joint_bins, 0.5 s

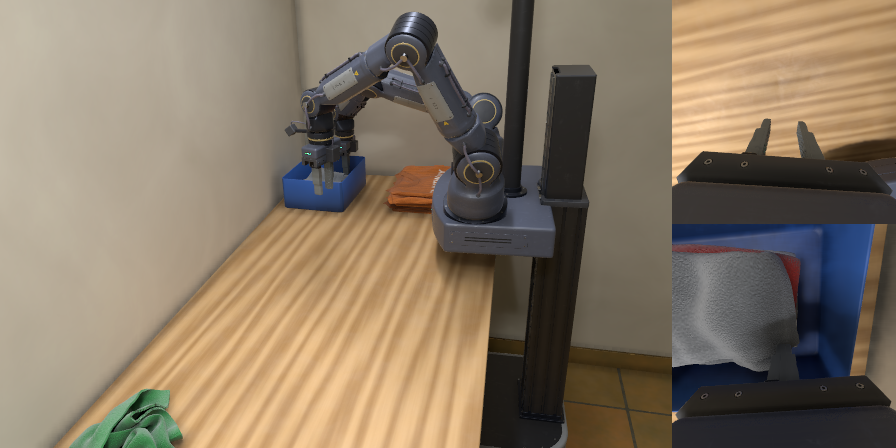R joints -9 74 -73 75 -121 -61 127, 532 -413 76, 0 0 -100, -8 -100 0, 0. L joints 7 24 18 104 -32 61 7, 444 199 252, 0 0 -100, -34 -94 0, 37. Torso joints 575. Base. Camera 41 1597 809, 24 -88 -41, -97 -24 -5

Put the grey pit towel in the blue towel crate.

126 125 126 129 126 125 129 35 128 128 128 128 128 128 128 87 128 128 128 128
